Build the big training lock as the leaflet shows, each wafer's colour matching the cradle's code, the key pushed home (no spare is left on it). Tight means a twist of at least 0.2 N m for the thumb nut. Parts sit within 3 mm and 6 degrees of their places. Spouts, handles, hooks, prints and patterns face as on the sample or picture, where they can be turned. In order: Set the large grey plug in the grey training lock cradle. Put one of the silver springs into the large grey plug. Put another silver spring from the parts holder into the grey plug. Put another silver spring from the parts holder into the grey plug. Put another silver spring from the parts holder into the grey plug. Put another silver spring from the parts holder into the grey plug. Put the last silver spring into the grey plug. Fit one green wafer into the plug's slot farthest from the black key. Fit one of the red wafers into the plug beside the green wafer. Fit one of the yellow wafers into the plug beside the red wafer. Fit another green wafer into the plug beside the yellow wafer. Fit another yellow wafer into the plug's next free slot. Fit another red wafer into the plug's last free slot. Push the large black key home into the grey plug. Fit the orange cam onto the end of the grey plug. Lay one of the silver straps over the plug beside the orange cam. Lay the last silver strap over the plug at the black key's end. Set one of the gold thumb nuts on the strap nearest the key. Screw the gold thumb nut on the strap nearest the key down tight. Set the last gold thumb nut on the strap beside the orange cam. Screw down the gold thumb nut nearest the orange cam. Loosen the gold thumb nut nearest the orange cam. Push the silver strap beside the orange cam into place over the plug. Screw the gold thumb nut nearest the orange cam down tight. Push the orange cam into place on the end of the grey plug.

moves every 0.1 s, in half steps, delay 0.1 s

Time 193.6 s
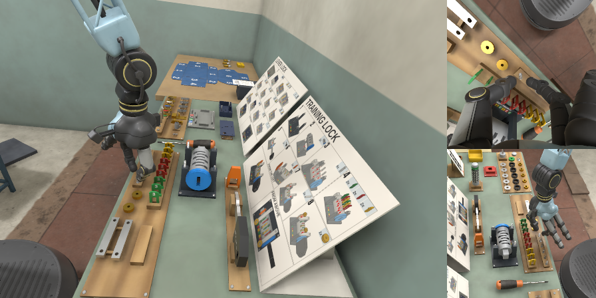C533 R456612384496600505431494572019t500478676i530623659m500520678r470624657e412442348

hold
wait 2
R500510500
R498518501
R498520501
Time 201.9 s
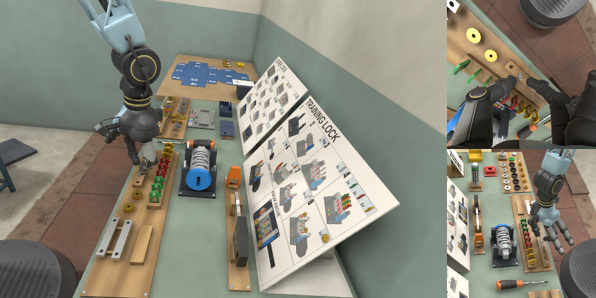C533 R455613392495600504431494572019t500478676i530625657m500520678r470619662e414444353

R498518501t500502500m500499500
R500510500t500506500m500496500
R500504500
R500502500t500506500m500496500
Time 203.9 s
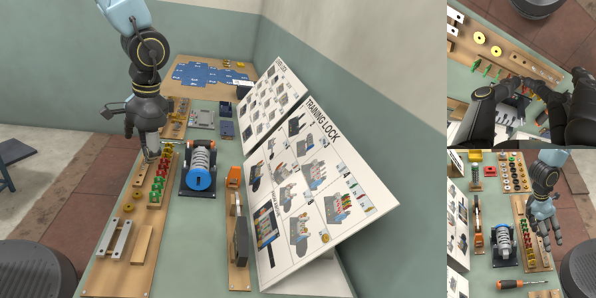C533 R466602392497600505459494591003t500487676i530602673m500513678r470601674e409440353

R589466500502552499500i500495502
R588468499502552499500e513510525
R574474499500544500500i500496502r500497501e514510526
R559482500499534498500e512510518
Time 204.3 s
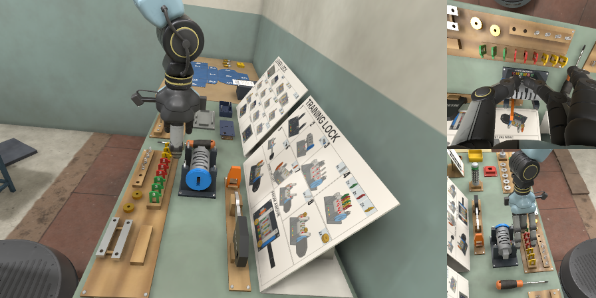C533 R485595391499600507497493600003t500487676i530597675m500513678r470597675e412442357

R538498500499526498500
R520512499499522498500
R507522501499512498500
R502524499500506500500
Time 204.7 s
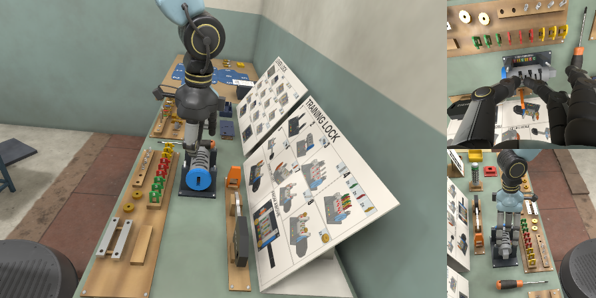C533 R493596391501600506517494598003t500487676i530594677m500513678r470594676e415445360

R499514498500502500500
hold
hold
hold
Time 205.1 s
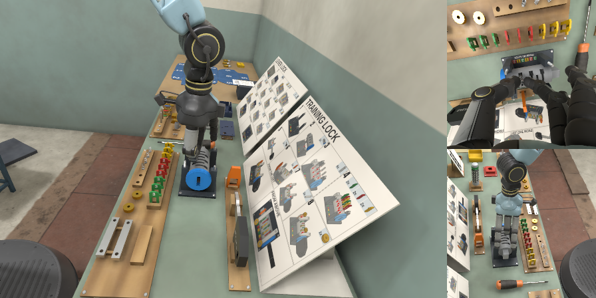C533 R493598391501600506518494598003t500487676i530594677m500513678r470594676e416445360

hold
hold
hold
R500502500
R502504499t500505498m500492497
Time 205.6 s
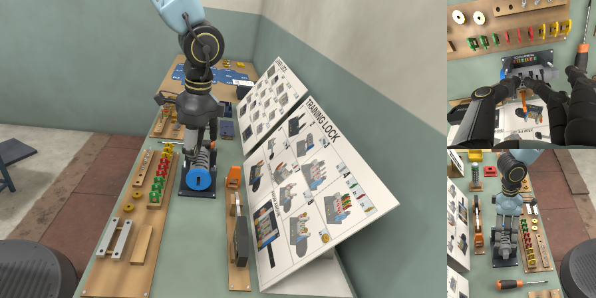C533 R493598391501600506518494598003t500487676i530594677m500513678r470594676e416446360

R502508499t500502499m500497499
R502512499t500499500m500501500
R500510500
R500506500t500499500m500501500
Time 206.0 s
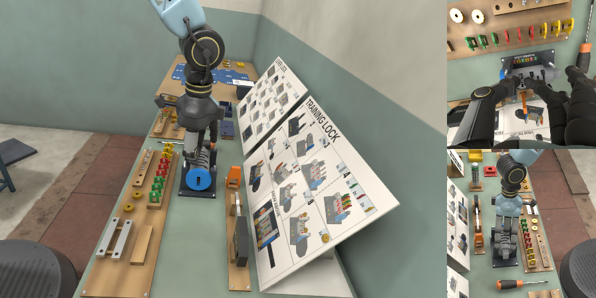C533 R493600391501600506518494598006t500485676i530594677m500515678r470594676e417447360

Rt500499500
Rt500497500m500503500
Rt500496500m500503500
Rt500496500i500506497r500506497
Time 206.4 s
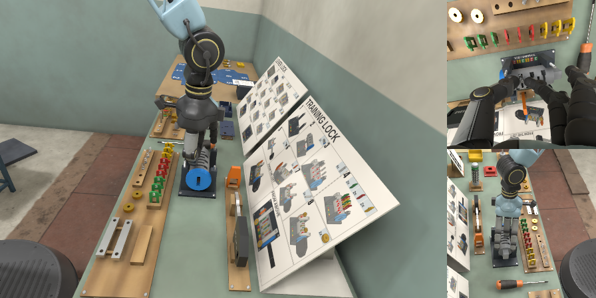C533 R493601391501600506518494598011t500483676i530594677m500517678r470594676e418447360

R500498500t500497500i500517491r500518491
R500488500t500498500i500520489r500520489
R498476501500496500500t500498500i500518488r500518488
R496464500500486500500t500497500i500512491m500502500r500512491
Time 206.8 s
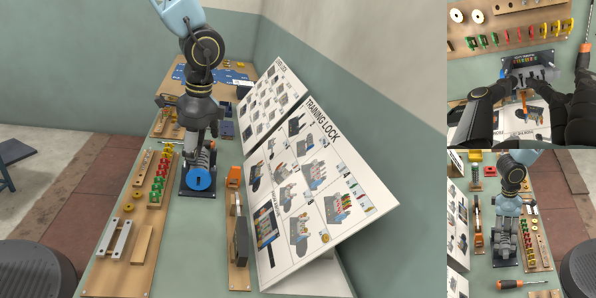C533 R493597391501600506515494599015t500480676i530616665m500518678r470616664e416446360

R491460500500478500500t500498500i500505496r500510492
R475478504500472500500
R454502511500468500500i500505496r500504497
R433518515500460500500i500505496
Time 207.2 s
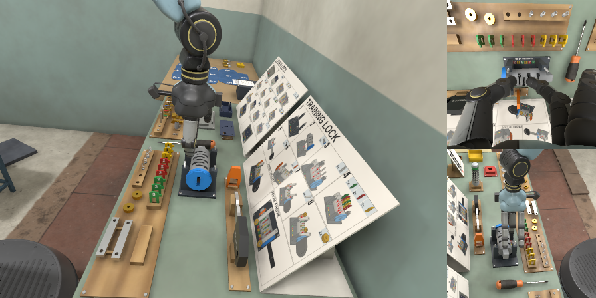C533 R487594392500600506496494600019t500478676i530620661m500520678r470624658e412442358

R415526518500452500500i500505496
R406532519500448500500r500501499
R405532521501448502500
R413528519501452502500
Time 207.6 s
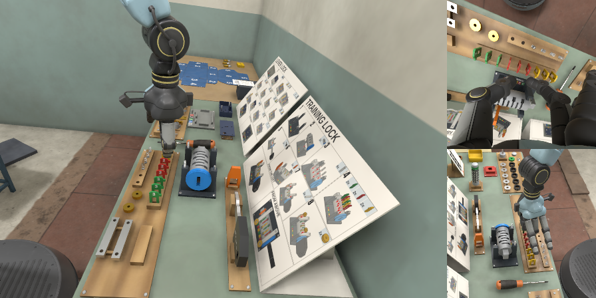C533 R465601397498600506455494589019t500478676i530624657m500520678r470623659e408439356

R423528516499458503500
R448534512498462501500
R472542508500468500500
R489540501501480502500
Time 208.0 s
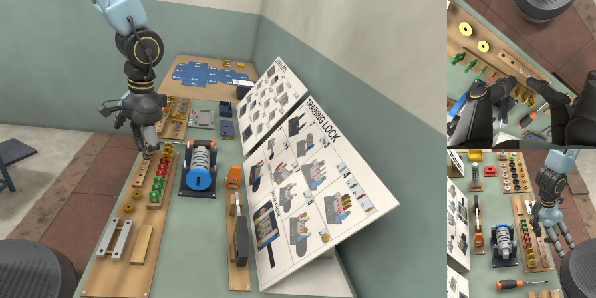C533 R455608399496600504434494575019t500478676i530624657m500520678r470623658e410440357

R497532499501490502500
R500518500
hold
hold
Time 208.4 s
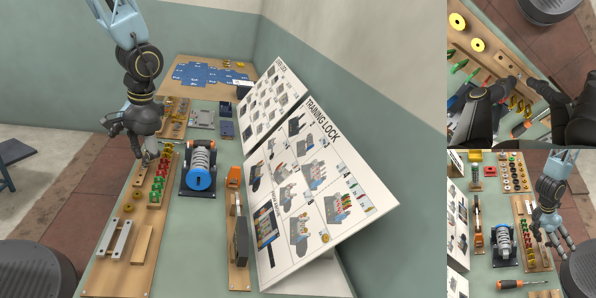C533 R455612399495600505431494572019t500478676i530624657m500520678r470623658e414443357

hold
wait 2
R499508498
R499518498
R500520500
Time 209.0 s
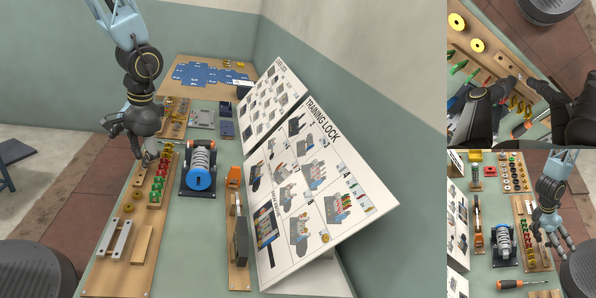C533 R455614399495600505431493572019t500478676i530624657m500520678r470623658e415444358

R502516499t500502500m500498500
R500510500t500505500m500495500
R500506500t500505500
Rt500505500m500495500
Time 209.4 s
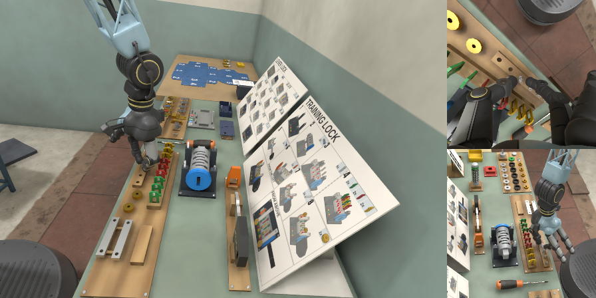C533 R455616399495600505431493572012t500481676i530624657m500516678r470623658e417446358

Rt500505500m500495500
Rt500505500m500495500
Rt500505500m500495500
Rt500502499i500499501m500496498r500501499
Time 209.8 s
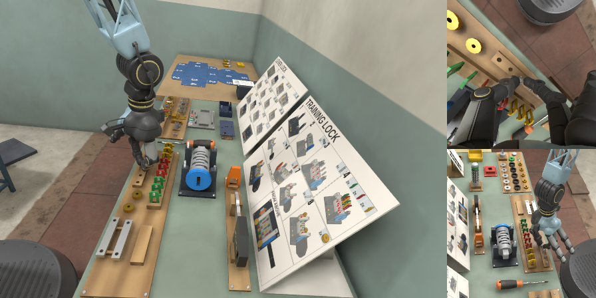C533 R455616399495600505431494572005t500485676i530624657m500513679r470623658e417446358

Rt500505498i500496504m500491496r500498501
R500498500t500507496i500493506m500488494r500494505
R500486500i500492507r500492507
R500472500t500508497i500490507m500487495r500493505
